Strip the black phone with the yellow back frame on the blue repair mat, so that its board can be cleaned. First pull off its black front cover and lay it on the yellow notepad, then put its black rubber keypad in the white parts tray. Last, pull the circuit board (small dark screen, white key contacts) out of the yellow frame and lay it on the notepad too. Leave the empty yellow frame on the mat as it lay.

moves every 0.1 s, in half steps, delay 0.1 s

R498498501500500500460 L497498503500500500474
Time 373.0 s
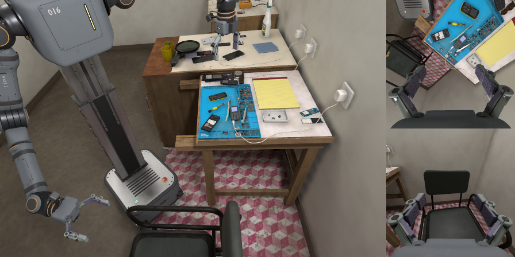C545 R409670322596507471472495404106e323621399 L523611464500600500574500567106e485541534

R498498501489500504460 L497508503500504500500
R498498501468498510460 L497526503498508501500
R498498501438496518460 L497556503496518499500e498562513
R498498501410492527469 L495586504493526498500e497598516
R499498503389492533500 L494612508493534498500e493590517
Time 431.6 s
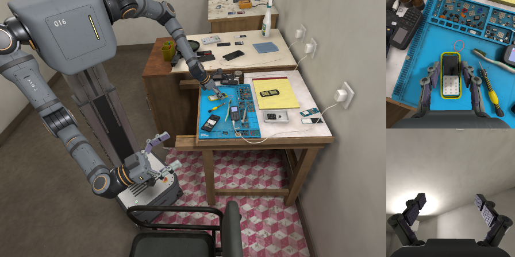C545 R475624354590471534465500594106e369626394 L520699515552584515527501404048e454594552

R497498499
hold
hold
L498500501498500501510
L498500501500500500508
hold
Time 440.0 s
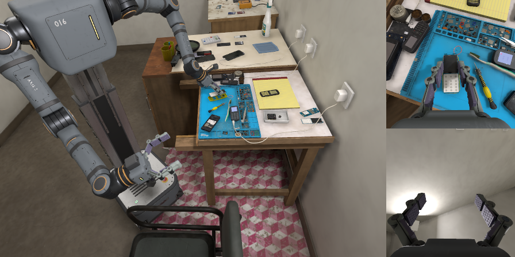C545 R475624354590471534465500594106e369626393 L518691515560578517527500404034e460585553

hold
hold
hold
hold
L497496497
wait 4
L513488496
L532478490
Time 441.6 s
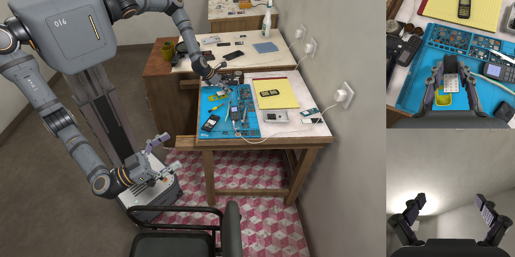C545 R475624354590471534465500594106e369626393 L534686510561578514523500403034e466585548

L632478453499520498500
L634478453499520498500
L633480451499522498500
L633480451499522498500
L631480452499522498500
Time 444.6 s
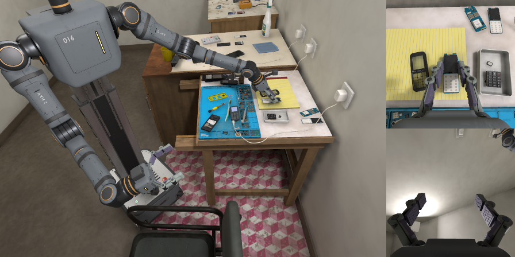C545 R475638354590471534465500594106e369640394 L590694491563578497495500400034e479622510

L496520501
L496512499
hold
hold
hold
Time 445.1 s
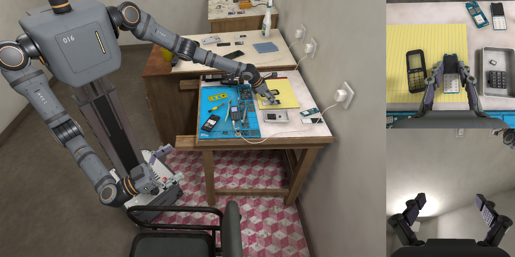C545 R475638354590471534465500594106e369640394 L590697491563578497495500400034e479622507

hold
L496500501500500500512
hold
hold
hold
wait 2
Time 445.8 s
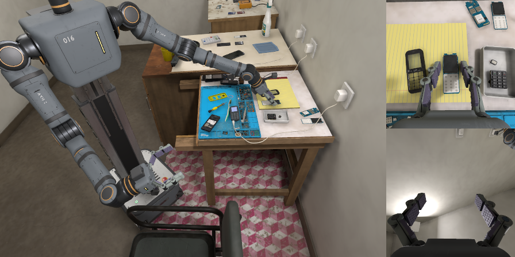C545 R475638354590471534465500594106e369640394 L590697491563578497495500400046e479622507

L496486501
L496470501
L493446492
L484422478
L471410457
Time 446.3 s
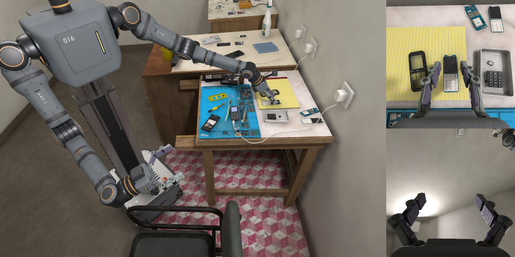C545 R475638354590471534465500594106e369640394 L589691490563578497495500400046e478622512

L456406434
L449410420500502500540
L447416414500502500540
L453428425500500500540
L462442441500500500540
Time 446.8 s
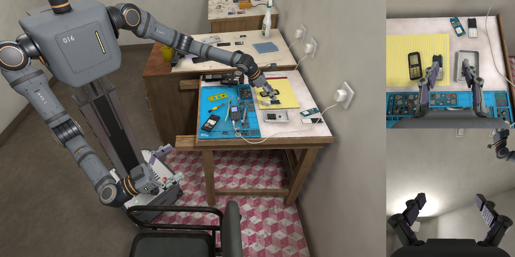C545 R475638354590471534465500594106e369640394 L581674476563577497495500400066e476620520

L473460460501500502540
hold
hold
hold
hold
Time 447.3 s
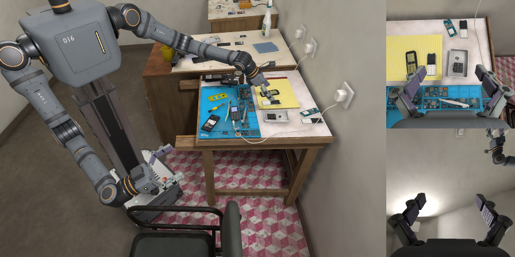C545 R475638354590471534465500594106e369640394 L578670471563578497495500400106e476620520

hold
hold
hold
hold
hold
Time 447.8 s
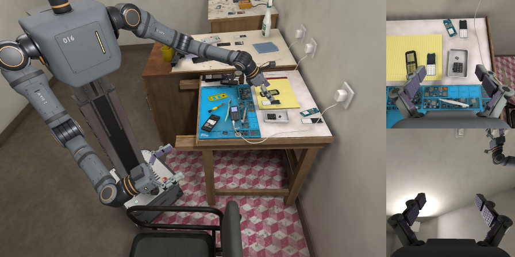C545 R475638354590471534465500594106e369640394 L578670471563578497495500400106e476620520

hold
hold
hold
hold
hold
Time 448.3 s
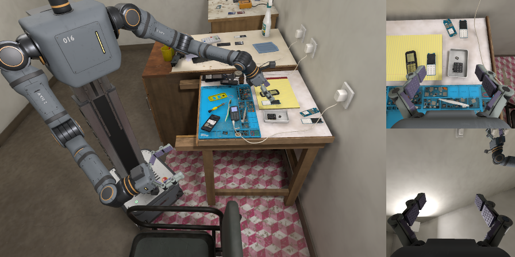C545 R475638354590471534465500594106e369640394 L578670471563578497495500400106e476620520

done
